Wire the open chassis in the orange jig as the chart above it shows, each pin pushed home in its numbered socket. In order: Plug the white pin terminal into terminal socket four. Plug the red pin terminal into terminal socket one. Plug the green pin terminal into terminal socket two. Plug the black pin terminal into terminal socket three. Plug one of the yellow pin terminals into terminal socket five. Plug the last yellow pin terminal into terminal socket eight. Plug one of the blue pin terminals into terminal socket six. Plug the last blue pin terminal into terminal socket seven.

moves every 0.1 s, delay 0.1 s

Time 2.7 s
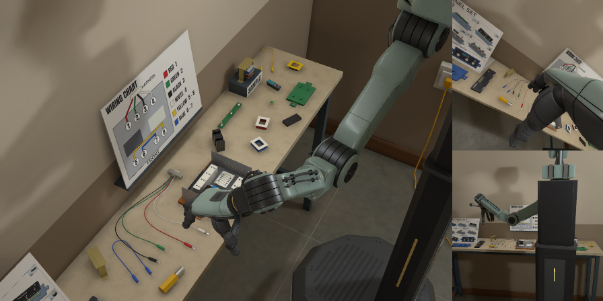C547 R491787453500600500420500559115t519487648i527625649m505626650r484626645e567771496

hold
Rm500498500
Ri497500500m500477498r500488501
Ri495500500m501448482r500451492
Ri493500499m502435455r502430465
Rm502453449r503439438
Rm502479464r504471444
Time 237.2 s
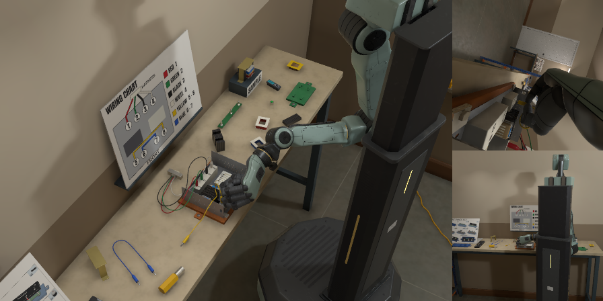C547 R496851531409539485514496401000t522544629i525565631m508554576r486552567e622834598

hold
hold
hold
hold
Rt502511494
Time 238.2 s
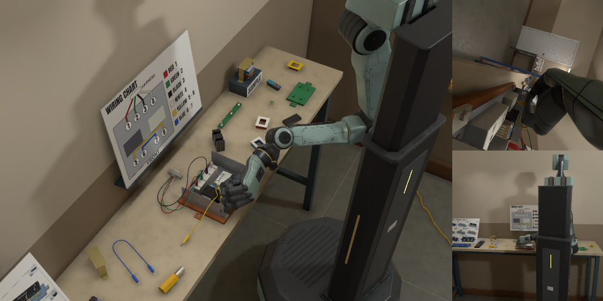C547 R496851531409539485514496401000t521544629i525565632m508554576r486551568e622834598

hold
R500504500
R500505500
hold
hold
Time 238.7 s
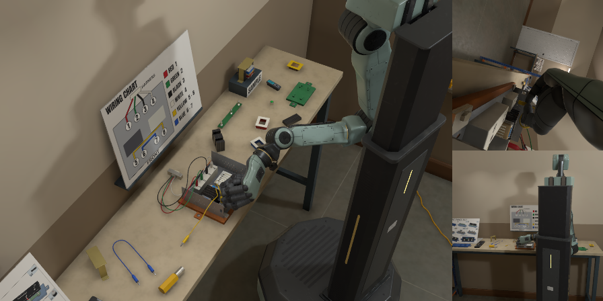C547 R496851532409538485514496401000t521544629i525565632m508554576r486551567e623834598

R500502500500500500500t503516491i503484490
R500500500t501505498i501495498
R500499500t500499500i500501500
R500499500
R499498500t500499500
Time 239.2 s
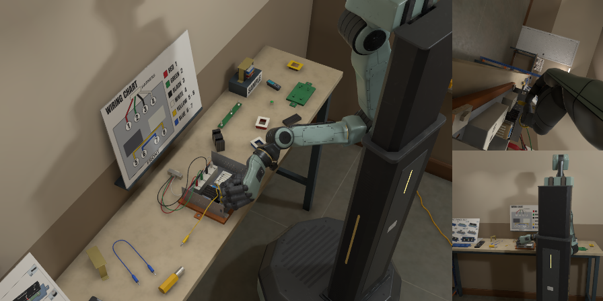C547 R496851532409539485514496401000t521544630i525566632m508554576r486551567e623834598

Rt500498500i500502500
R498497500499501499500t500496500i499505500m500499504r500499504
R498495501t500497499i499506499m500498508r500499506
R498494501500500499500t501499499i499504499m500498509r500499506
R498494500t501501499m500500507r500499507
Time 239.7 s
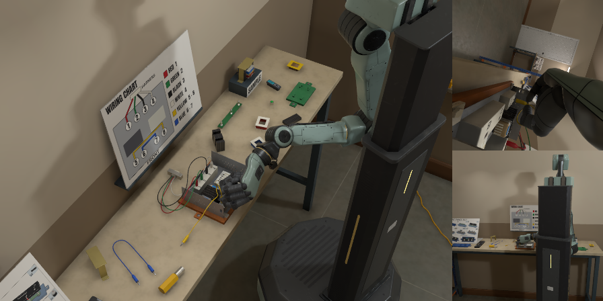C547 R495849532409540485514495401002t521540629i524571631m508552583r487550573e622834597

R499497500499500499500m499501506r500499506
Rm500500503r500499505
R500500500500500500500m500500503r500499503
hold
Rt500501501i500498500
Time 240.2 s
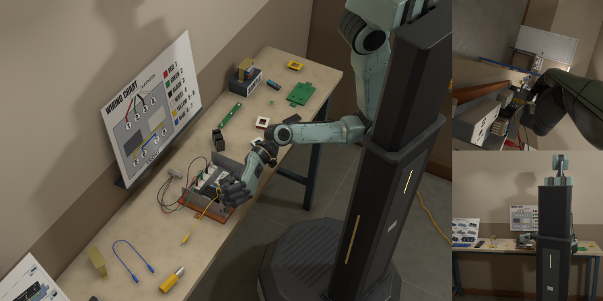C547 R495848532410540485514494401001t522541628i524572631m508552589r487548580e621834597

Rt500505500i501495500
Ri501495500
Rt500504500i501495500
Rt500503500i500495500
Rt500503500i500495499
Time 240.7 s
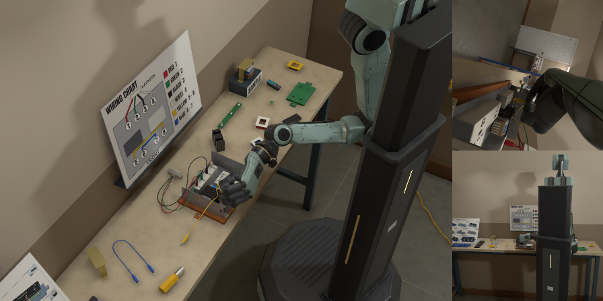C547 R495848532410540485514494401000t522547629i525565631m508552589r487548580e621834597

Rt500504500i501495499
R500502500t500504499i501494498
R500505500t500505499i500499499
R500506500t501506496i501494496m500500499r500500499
R500507500t502511493i502489493m500500496r500500496
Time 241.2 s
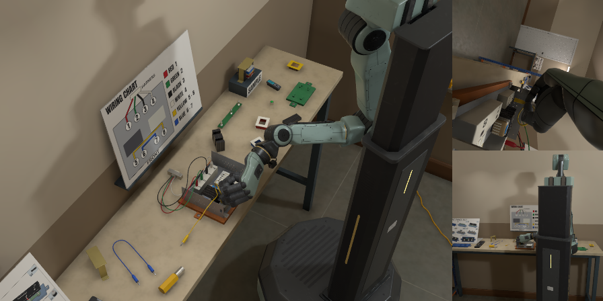C547 R495849532410540485514494401000t521549629i525564631m508552589r487548580e621834597

R500508500t503512493i503486492
R500510500t503508496i502490495m500500496r500500496
R500511500t502506497i501492496m500500496r500500497
R500510501t502504498i500495497m500500496r500501497
R500511501i500494497m500501497
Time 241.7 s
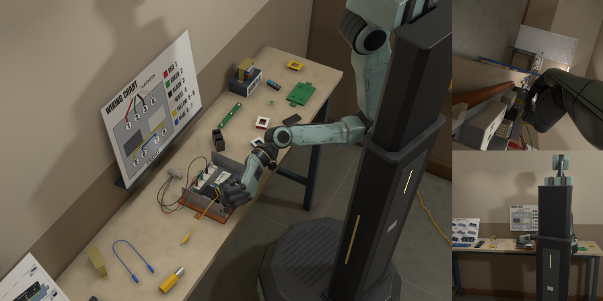C547 R495851532409539485513493401000t520549628i525563631m508552583r487549574e622834597

R500511500
hold
R499509500t504506498m500500501
Ri502492496
hold
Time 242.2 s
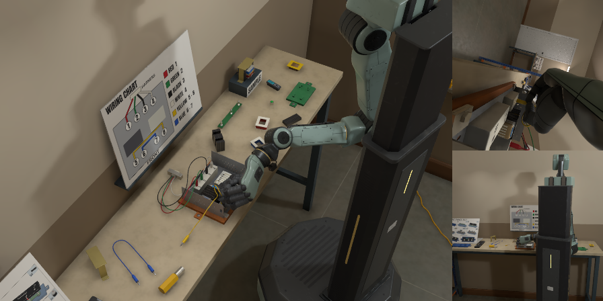C547 R495851532409540485513494401000t518549628i525564631m508553582r487549573e622834597

Rt505507497
R500504500t505503499i500495497m500500501r500500501
R500500500500500500500t504496500i498503498m500499505r500499504
R500499500t504491501i498508499m499500507r500499506
R501499501t503491501i498510500r500499506
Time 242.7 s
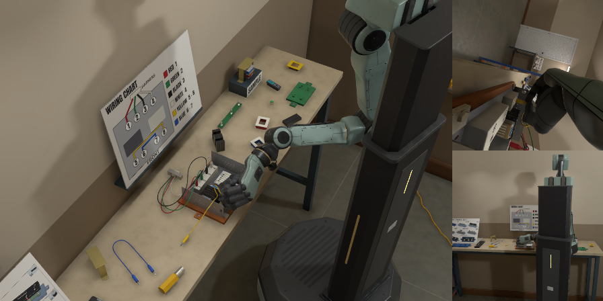C547 R495851532410540485513493401000t521546627i525566629m508552587r487548576e622834597

R501495500t502492501
R501489500t500497501i499503501m500500501
R503481500500501500500
R504477500499501499500t500501500
R501479499498504496500
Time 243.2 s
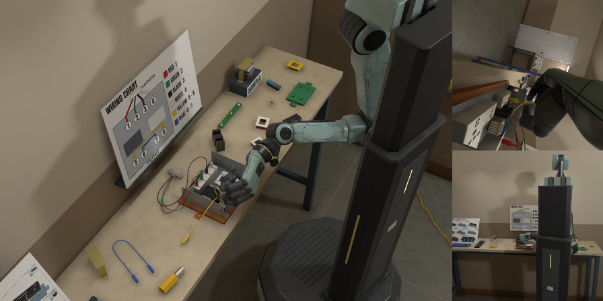C547 R497843532410540486513493401005t522539629i524573631m508553590r487548580e622834598

R497484498496507492500
R493488496494509490500
R490491494493511490500
R488492494492512490500
R488492494492512490500
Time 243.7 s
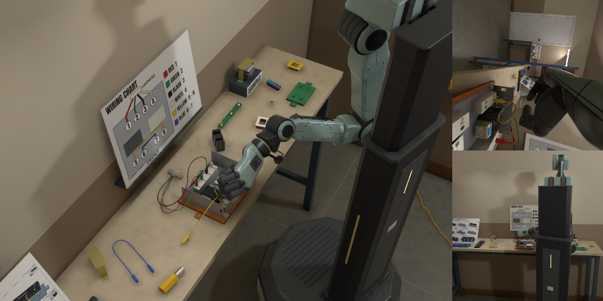C547 R493837530416555496492481402004t522540629i524573631m508553590r487548580e614836597

R488492493491513491500
R487492492491513492500
R487492491491513492500
R487493491491514492500
R488494491491514493500
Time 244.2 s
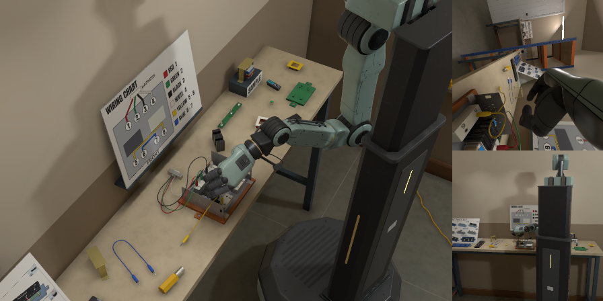C547 R485834526428569506461468414004t522540629i524573631m508553590r487548580e602838593

R488494490491515494500
R489495490492515494500
R489497491492515495500
R490499492493514495500
R492500492495513495500
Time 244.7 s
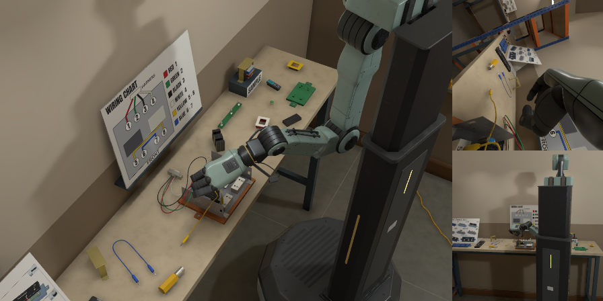C547 R480832522438577514438462432004t522540629i524573631m508553590r487548580e592838585

R495500493496511496500
R496500495497509497500
R498500498498505499500
hold
R500500500500500500500
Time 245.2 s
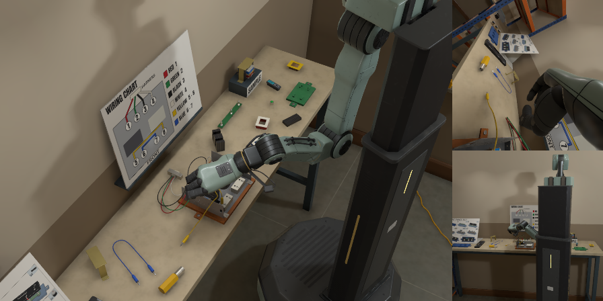C547 R478833520443580518428461443004t522540629i524573631m508553590r487548580e587837581

hold
hold
hold
hold
R499501499498503498500
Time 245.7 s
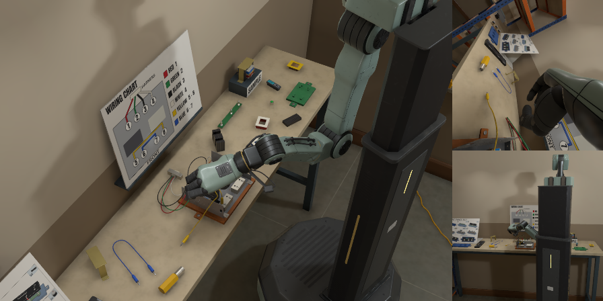C547 R478833520444581518427462443004t522540629i524573631m508553590r487548580e587837581

R497502497496506496500
R496503495495509495500
R495504495493511494500
R494504494492513494500
R494505493492515493500
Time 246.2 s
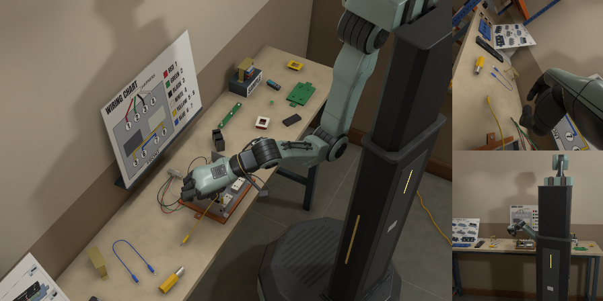C547 R476835517455587517415463461004t522540629i524573631m508553590r487548580e581836575

R495505492492516493500
R495505491492516494500
R494508490492516495500
R494511490492516494500
R495513490492515494500
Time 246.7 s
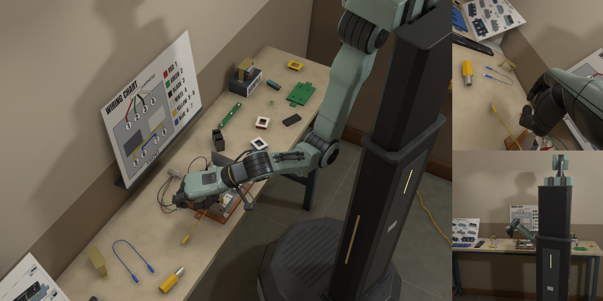C547 R474840512470594514404471495004t522540629i524573631m508553590r487548580e573833565

R495514491492515494500
R496514493492516494500
R497513495492516493500
R498512497492516493500
R499510499492515494500
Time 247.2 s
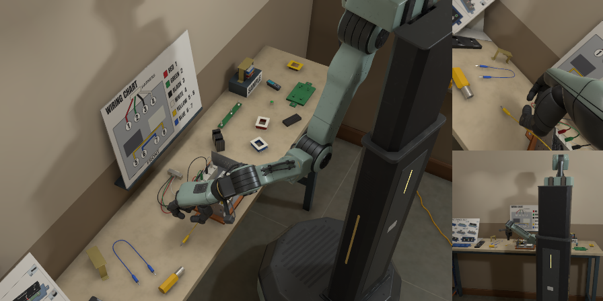C547 R472847508485599505405484528004t522540629i524573631m508553590r487548580e566829558

R500509500492515495500
R501510500493515495500
R500511501494514495500
R500513502495512496500
R501516502496508497500
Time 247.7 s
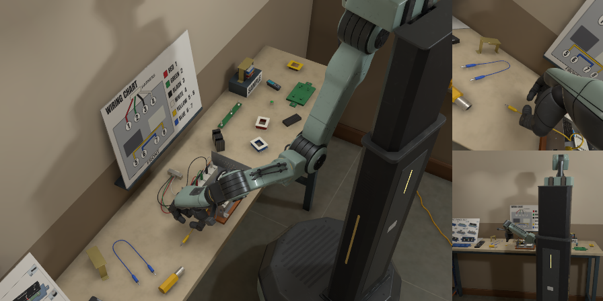C547 R473854508494600495416498554004t522540629i524573631m508553590r487548580e562826555

R501517502498505498500
R501511501
R501503500500501500500
hold
hold
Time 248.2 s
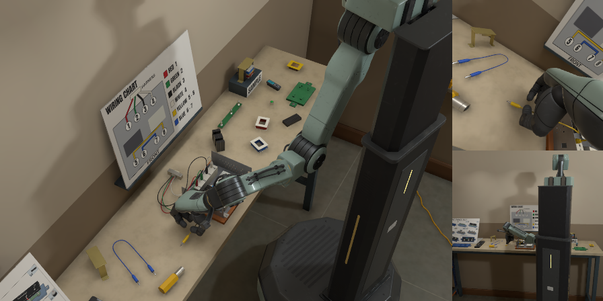C547 R473858508495600493419500558004t522540629i524573631m508553590r487548580e562827556

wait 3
R498503498500501500500t500497500i500503499
R497505496501502499500
R497506495501503499500t500497500
R497505495501503499500i500501500
R497506495501503499500
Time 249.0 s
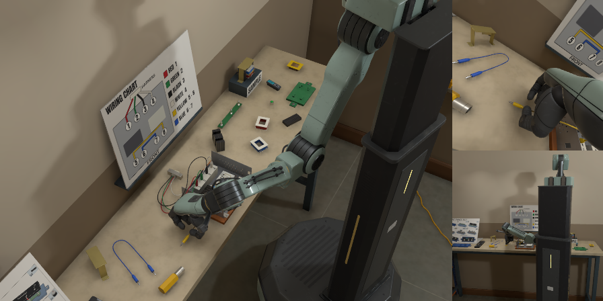C547 R472861506497600495421500562009t522537628i524576630m508553590r487548580e560825553

R498505496501502500500
R499506498
R501507501
R502506502
R502504502
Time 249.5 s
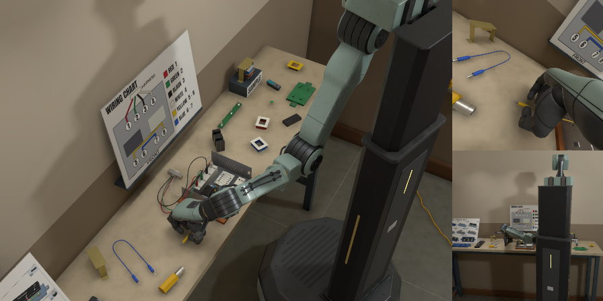C547 R472864506497600496422500563009t522537628i524576630m508553590r487548580e559824552

hold
hold
hold
Rt500503500i500497500
Rt500505500i500496500
Ri500496500
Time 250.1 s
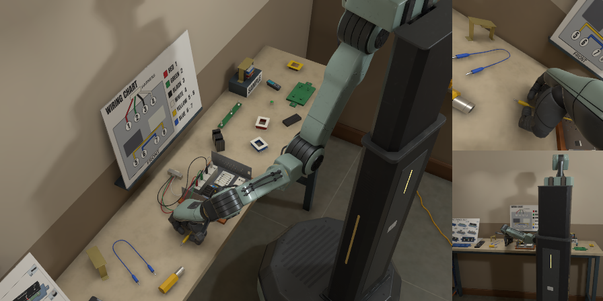C547 R472865506497600496422500563007t522538628i524575630m508553590r487548580e560825552

Ri500496500
Rt500502500i501496500
Ri501495500
Rt500503500i501495500
Rt500503500i500496500
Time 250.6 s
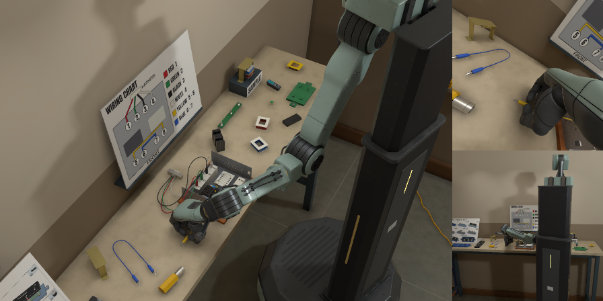C547 R472865506497600496422500563000t522542628i525568630m508553589r487548580e560825552

Rt500504500i500495500
Rt500504500i500495500
Rt500500499i500499499
Rt501503497i501497497m500500498r500501498
Rt501505496i501495496m500500496r500500496
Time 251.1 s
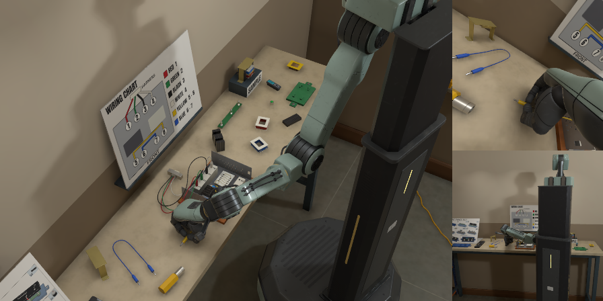C547 R472865506496600496422500563000t522544629i525566631m508553589r487548580e560825552

hold
Rt501506497m500500496r500500496
Rm500500496r500500497
Rm500500496r500500497
Rm500500496r500501497
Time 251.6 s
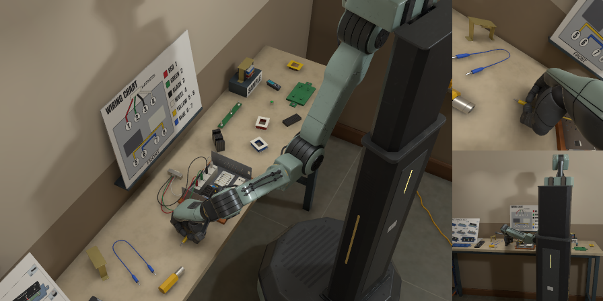C547 R472865506497600496422500563000t522544629i525565630m508553583r487548574e560825552

Rt500504498i501496498m500500496r500501497
Rt500503499i500498499r500501497
Rr500501498
R500497500m500500501r500501500
R500490500
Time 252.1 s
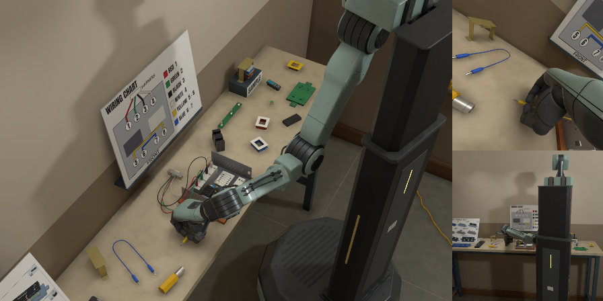C547 R472865506497600496422500563000t522544629i525566631m508553579r487550570e560825552

R500482501501499500500
R501475502503497500500
R503471503506495500500i500497499
R505471505510493499500t500504499
R506473507513491499500t501504498i501496498m500501499r500500499
